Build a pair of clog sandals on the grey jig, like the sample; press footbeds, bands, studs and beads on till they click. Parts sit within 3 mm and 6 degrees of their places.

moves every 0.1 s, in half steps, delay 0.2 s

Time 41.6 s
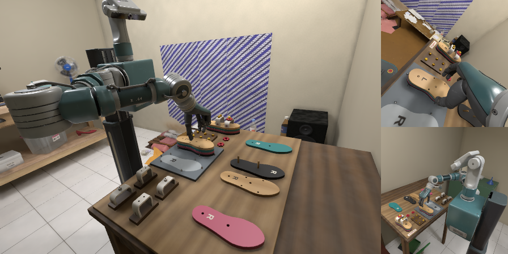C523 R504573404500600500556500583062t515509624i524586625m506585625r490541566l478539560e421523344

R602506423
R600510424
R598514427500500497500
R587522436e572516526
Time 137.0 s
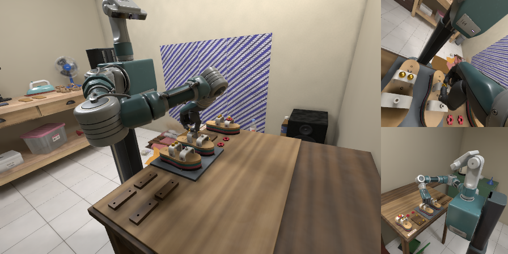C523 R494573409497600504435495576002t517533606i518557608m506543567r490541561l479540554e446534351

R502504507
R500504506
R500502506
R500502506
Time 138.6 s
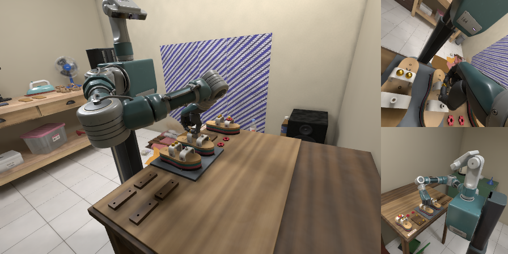C523 R494575410497600504435495576002t518533606i518557608m506543567r490541561l479540554e447535352

R499488501t500497501i500503500
R499478504t500503500i500498500m500500507r500499506l500499505
R500482503499500499500t500506499
R500490503497500497500r500500504l500499504
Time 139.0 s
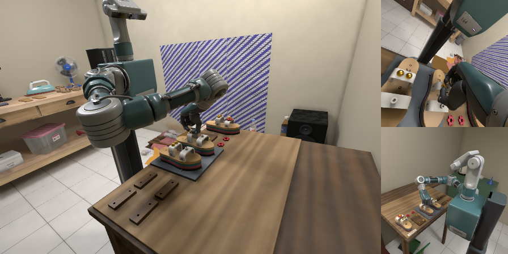C523 R494574410497600504435495576006t517530607i518560608m506543567r490541561l479540554e446535351

R500498503496500496500t500504500
R500500503496500496500t500502500
R500502503496500496500t500501498i501496497
R500506503t501509494i502488493m500500498r500500498l501501498
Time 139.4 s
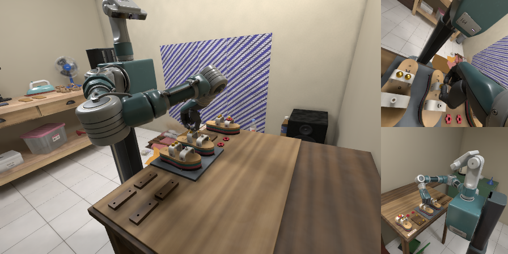C523 R495572410499600502435498576000t518537607i518557608m507543574r490540566l478539559e447534351

R500514503499500499500t500499500i500499500m500501500r499500500l501500500
R499524501t500498502i499504502m500500501r500500501l500500501
R499526501t500498502r500500501e497506500
R499534501t500498503i499505503e497508500
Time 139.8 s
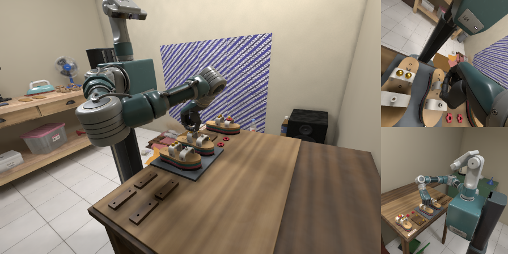C523 R495574410500600501435500576000t518540604i520552605m507544573r490540565l479539559e447534351

R499536501i498505505
R500536503499500501500t500497505i498506507
Rt500497507
Rt500496508i498507509
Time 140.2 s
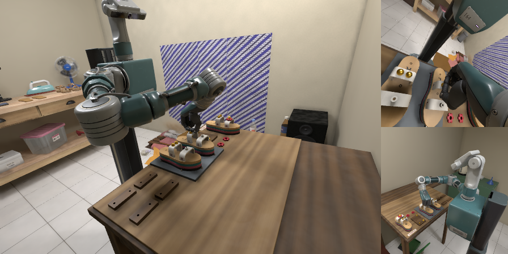C523 R495575410501600501435500576000t518540601i520553602m507543574r490540566l478539560e446534351

Ri497508509
Rt499495509i497509511
R497534503i497510511
R497522503t500494510i497511512
R500508503t500493510i497512512
R499500504t500492510i497513511
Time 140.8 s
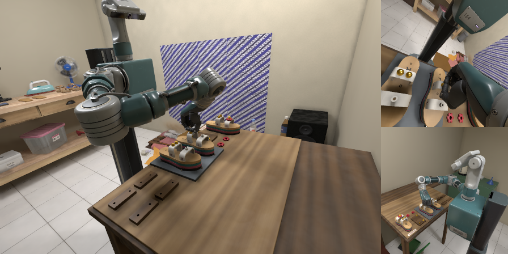C523 R495575410501600500435500576000t517540603i520553604m507543574r490540566l478539560e447534351

R499494507t500488508i496516508
R501488517500504500500t500482505i496522505
R503484532500510500500t500493496i497520501
R508492559501524501500t500499494i501500495
